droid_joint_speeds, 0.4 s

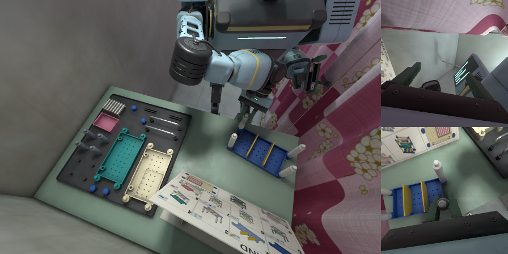R joints 132 5 -109 123 -101 96 -31, 390 -47 112, 48 -32 -82, -54 -84 1, 21. L joints -24 4 3 142 -11 52 104, 252 223 224, 55 -24 80, -81 9 58, 110. Torso joints 433. Base. Camera 741 -231 741, -46 -4 -89, -2 100 -3

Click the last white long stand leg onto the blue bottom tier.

[-0.09, -0.03, -0.10, -0.01, -0.12, -0.04, 0.06, 1.00, 0.00, 0.00, 0.00, 0.00, 0.00, 0.00, 0.00, 0.00, 0.000, 0.000, 0.000, 0.000]
